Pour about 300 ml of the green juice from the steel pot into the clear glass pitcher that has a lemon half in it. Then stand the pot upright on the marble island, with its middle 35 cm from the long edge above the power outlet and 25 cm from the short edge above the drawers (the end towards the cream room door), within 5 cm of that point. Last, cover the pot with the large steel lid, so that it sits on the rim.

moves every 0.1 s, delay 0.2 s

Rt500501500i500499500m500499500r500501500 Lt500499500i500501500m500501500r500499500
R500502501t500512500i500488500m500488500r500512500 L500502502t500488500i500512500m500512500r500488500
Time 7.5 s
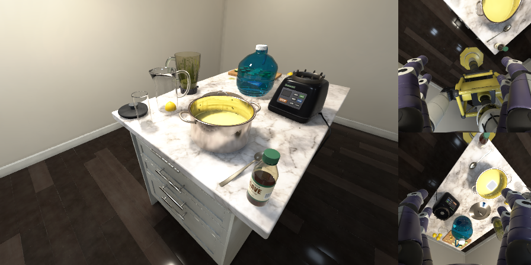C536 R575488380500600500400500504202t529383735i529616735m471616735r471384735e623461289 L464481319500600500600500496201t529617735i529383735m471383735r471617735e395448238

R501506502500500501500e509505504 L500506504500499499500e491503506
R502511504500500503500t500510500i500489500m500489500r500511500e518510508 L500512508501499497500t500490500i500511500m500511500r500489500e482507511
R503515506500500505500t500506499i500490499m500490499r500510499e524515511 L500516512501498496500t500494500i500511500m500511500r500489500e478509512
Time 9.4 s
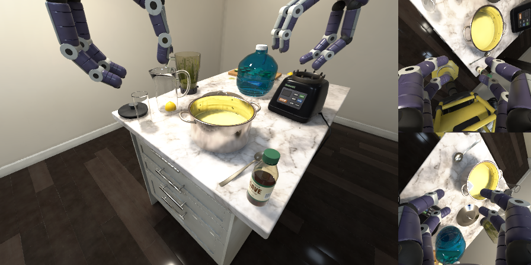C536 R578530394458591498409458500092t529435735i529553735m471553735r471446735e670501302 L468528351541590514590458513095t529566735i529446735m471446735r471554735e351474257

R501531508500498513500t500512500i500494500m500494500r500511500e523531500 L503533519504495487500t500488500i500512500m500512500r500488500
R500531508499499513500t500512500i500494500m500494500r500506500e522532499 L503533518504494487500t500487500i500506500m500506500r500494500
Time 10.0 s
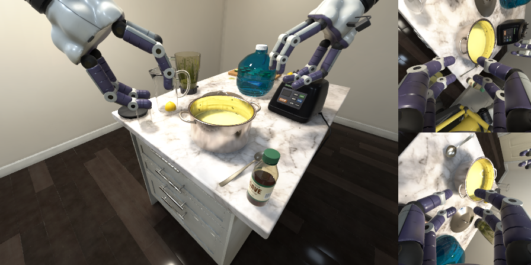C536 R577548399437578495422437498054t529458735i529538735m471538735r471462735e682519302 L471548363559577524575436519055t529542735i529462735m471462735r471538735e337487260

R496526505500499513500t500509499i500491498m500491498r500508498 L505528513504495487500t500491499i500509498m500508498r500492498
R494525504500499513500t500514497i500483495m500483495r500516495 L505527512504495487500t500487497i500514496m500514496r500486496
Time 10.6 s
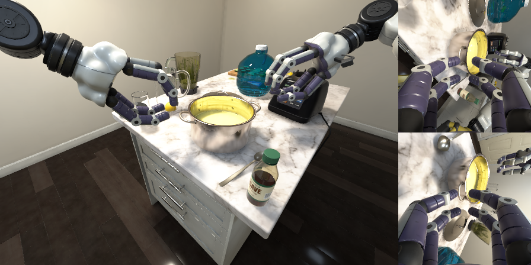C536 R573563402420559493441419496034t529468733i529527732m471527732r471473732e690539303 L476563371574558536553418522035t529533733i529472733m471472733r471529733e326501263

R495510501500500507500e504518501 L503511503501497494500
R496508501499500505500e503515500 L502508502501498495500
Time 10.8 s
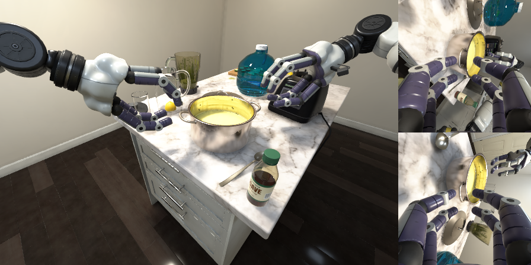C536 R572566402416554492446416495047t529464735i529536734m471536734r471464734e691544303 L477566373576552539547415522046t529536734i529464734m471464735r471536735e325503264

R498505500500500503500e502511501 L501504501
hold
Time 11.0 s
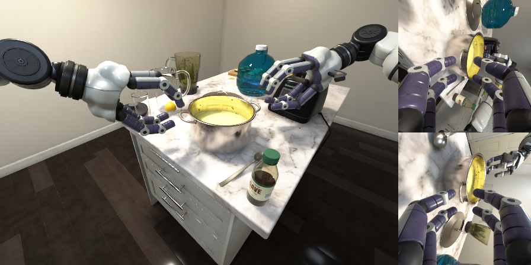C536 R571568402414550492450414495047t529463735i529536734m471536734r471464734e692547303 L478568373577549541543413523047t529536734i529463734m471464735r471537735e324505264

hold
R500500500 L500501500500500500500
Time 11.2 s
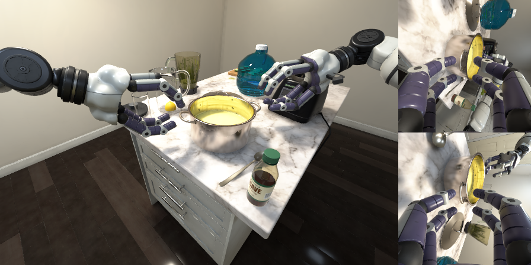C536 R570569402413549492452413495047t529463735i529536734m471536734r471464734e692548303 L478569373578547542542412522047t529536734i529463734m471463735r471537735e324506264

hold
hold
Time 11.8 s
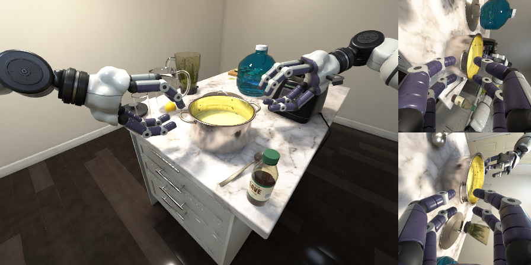C535 R569569402413548491452413495047t529463735i529536734m471536734r471464734e691550305 L478569374578547541542412522047t529536734i529463734m471463735r471537735e324508267

R474513498500496502500e490519516 L520512514501505498500
R475513497500496502500t500502500i500499500m500499500r500501500e490518515 L520513512501505498500t500499500i500501500m500501500r500499500
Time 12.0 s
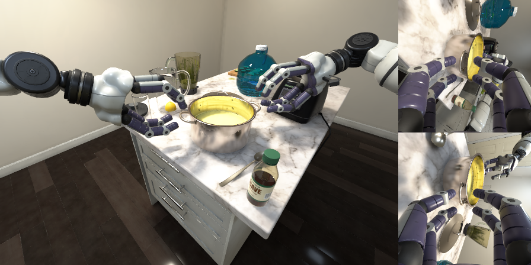C536 R566571402413548489453412494047t529463735i529536734m471536734r471464734e689553308 L481571376579547539542412521047t529536734i529463734m471463735r471537735e325512272

R479512497500497502500t500503499i500496499m500496499r500504499e493514510 L520511510501504498500t500498499i500504499m500504499r500496499
R484509497500498502500t500510497i500486496m500486496r500514496 L516510507501503498500t500491497i500514496m500515496r500485496
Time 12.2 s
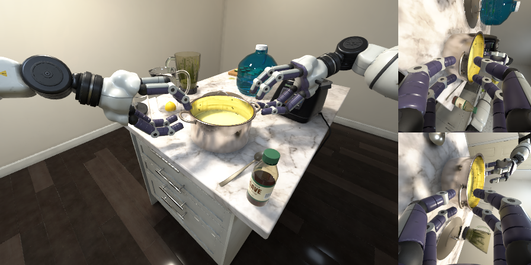C536 R560574401413547486454412492047t529463735i529536734m471536734r471464734e687557311 L486574379581546536542411519047t529536734i529463734m471463735r471537735e327517278

R490504498t500504499i500495499m500495499r500505499 L509505504t500497500i500505499m500506499r500494499
Rt500509498i500488497m500488497r500512497 L503501501t500490498i500514496m500514496r500486496
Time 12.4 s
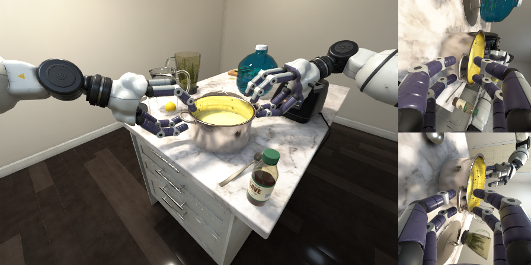C536 R556576401413546484455411491043t529466734i529534734m471534734r471466734e686558313 L490576381583546533542411517044t529535734i529465734m471466734r471535734e329521282

Rt500496502i500506503m500506503r500494503 L500500500t500500501i500501501m500500501r500500501
R501500500t500497501i500504502m500504502r500496502 Lt500502501i500496502m500496502r500504502
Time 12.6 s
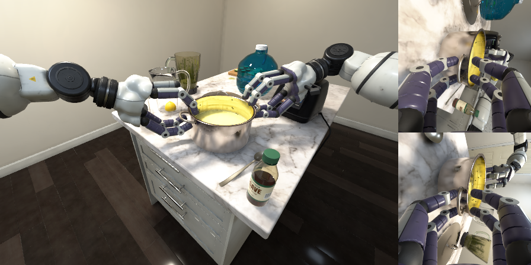C536 R554577400413546483455411491032t529471733i529528732m471528732r471473732e686559314 L491577381583545533542411516033t529531733i529472732m471473733r471527733e329522283

Rt500501502i500501503m500501503r500499503 Lt500500502
Rt500504501 Li500495502
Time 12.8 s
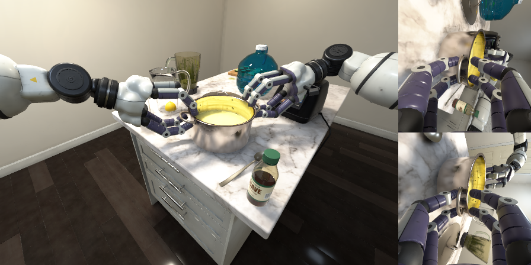C536 R554577400412546484455411491031t529471734i529527733m471527733r471473733e686559313 L491577381583544533541410516026t529528733i529476732m471475732r471524732e329522283

Ri500495500m500495500r500505500
Rt500505500i500494500m500494500r500506500 Lt500496500
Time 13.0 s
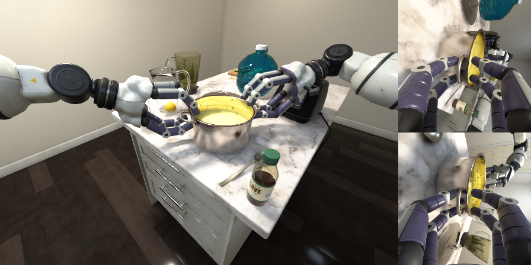C536 R554577400412545484455411491033t529471734i529529735m471529735r471471735e686559313 L491577381583544533541410516033t529529734i529470734m471471734r471529734e329522283

Rt500506500i500494500m500494500r500506500 Lt500496500i500499500
Rt500506500i500495500m500495500r500505500 Lt500496500
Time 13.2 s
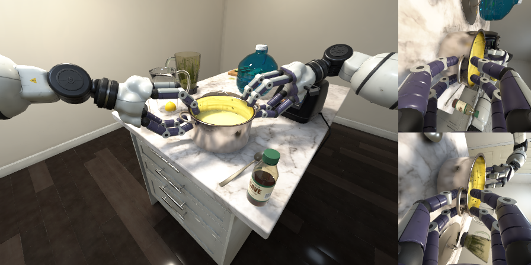C536 R554577400412545484455411491027t529473735i529526735m471526735r471474735e686559313 L491577381583544533541410516032t529527734i529469734m471470734r471530734e329522283

Rt500500499i500499499m500500499r500501499 Lt500499500i500501500m500501500r500499500
Rt500510496i500487495m500486495r500513495 Lt500495497i500510497m500509497r500491497
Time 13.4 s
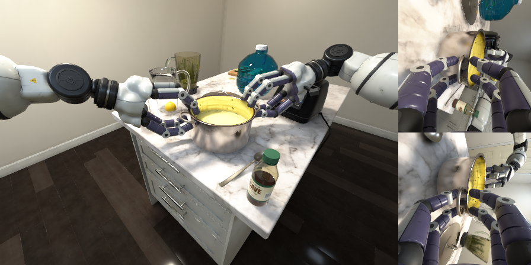C536 R554577401412545484456411491022t529476736i529523735m471524736r471477735e686559313 L491577381583544533541410516030t529524735i529469734m471470734r471530734e329522283

Rt500518492i500475489m500474489r500524489 Lt500487494i500521493m500520493r500480493
Rt500524490i500467485m500466485r500532485 Lt500480491i500530488m500529488r500471488
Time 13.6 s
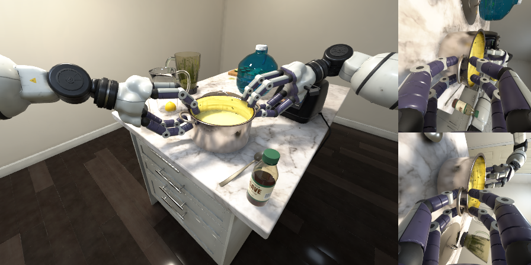C536 R554577400412545484456411491021t529476735i529523735m471524735r471478735e686559313 L491577381583544533541410516027t529524734i529471734m471472734r471528734e329522283

Lt500481492m500526489
Rr500531486 Li500522491r500478491
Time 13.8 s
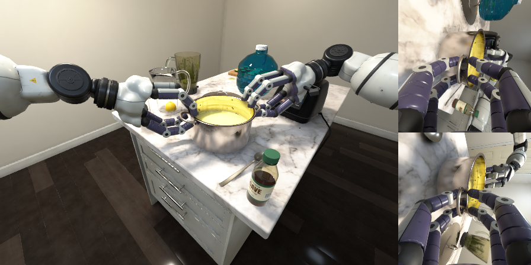C536 R554577400412545484456411491018t529478734i529521734m471522734r471479734e686559313 L491577381583544533541410516017t529521733i529478732m471476732r471521731e329522283

hold
hold
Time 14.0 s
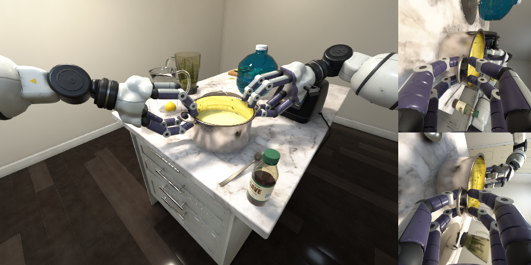C536 R554577400412545484456411491017t529478734i529521734m471522734r471479734e686559313 L492577381584544533541410516016t529521732i529479731m471477732r471521731e328522283

R501494500 L499495500
R500487500 L499488500
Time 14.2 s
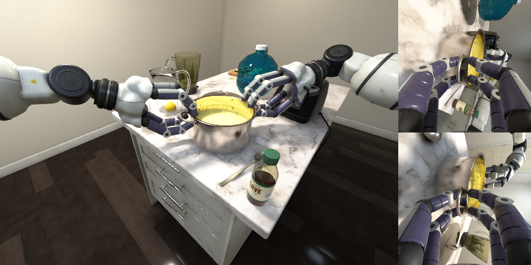C536 R554577400412545484456411491017t529478734i529521734m471522734r471480734e686559313 L492577381584543534541410516016t529521732i529479732m471477732r471521731e328522283

R499478500 L498478500
R498468499i500471487m500471487 L496468499i500524489m500528488r500481492
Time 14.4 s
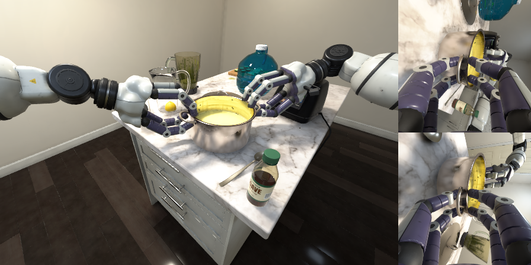C536 R554576400412545484455411491017t529477735i529520734m471520734r471478734e686559313 L491576381584544533541410516016t529519732i529477732m471476733r471519731e328522282

R496458498i500470486m500472487e492493508 L494461498t500487495i500527488
R493456499 L490457499
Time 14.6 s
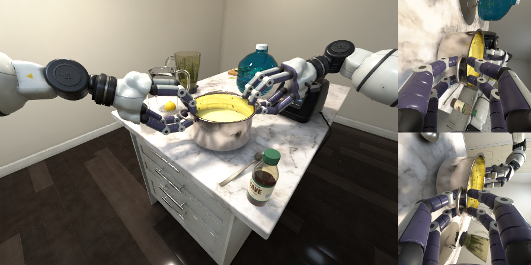C536 R553571400412545484456411492017t528477734i529520734m471519733r471477735e685557314 L491571381584544533541410516015t529517731i529476733m471475733r471518731e328520281

R490457500 L486456500
R485459498 L482457500500501500500
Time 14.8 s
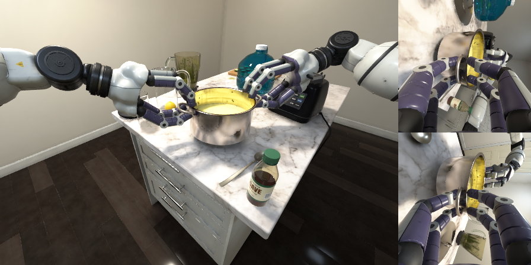C536 R552562400413546484455411492017t528477734i529520734m471519733r471477735e683556315 L489563381584544533541410516015t530517732i529476733m471475733r471518731e328517279

R482458498500500501500 L478458501e492496488
R478460498500501500500 L474461502500502500500e492497488
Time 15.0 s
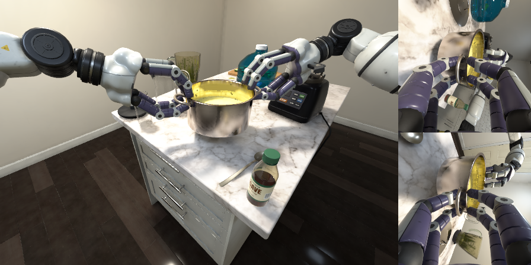C536 R550557400413546484455411492017t528477735i529519734m471518733r471477735e682555317 L487557381584544533541410516015t530517732i529476733m471475733r471518731e327516278

R475464497500501500500 L471464502e491500489
R473466497500502501500 L468466503500502501500e491503491
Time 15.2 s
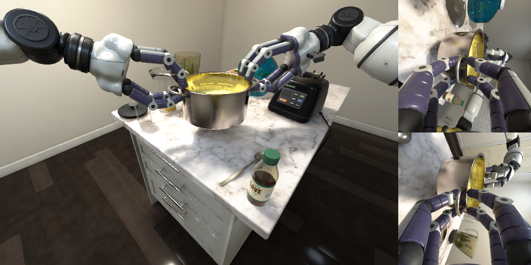C536 R544548400413546485455411492017t528477735i529519734m471518733r471477735e678550320 L482548382584544532540410516015t530517732i529476733m471475733r471518731e325516274

R470469498499502501500e483495513 L465468505500502500500e491505492
R469471499498502500500e480495516 L464471506498503500500e494505495
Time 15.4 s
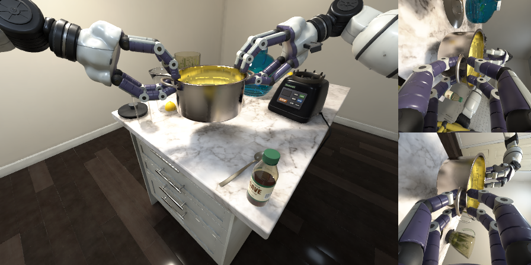C536 R539541400412546486454411494017t528477735i529519734m471518733r471477735e675547322 L475542382585544531541410516015t530517732i529476733m471475733r471518731e323517272

R468476501495502499500e477490516 L463476508494503499500e496505498
R467477502492502499500e474485516 L462478509492503498500t500488495i500528487m500529487r500482493e499504502
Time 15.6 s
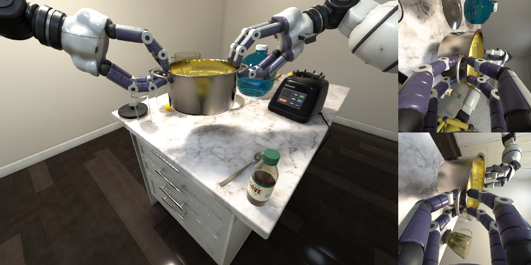C536 R532536400412546487454411496017t528477735i529519734m471518733r471477735e671546325 L469536383585544529541410516015t530517732i529476733m471475733r471518731e321518271

R469481502490502499500e472491518 L465481508490502498500
R473484503490502499500e472499519 L469485509490502499500
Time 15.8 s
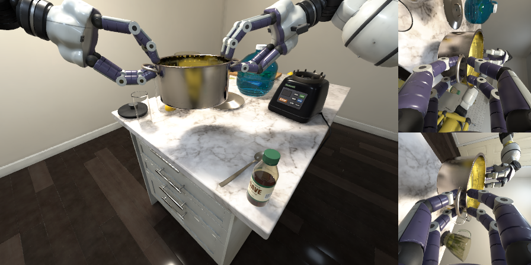C536 R525532400413547486453412501017t528477735i529519734m471518733r471477735e666543329 L461532385587544524540410520015t530517732i529476733m471475733r471518731e321520271

R477488504490501498500e472498517 L473488509490502499500
R479489505489501499500e472501517 L475490509489501499500
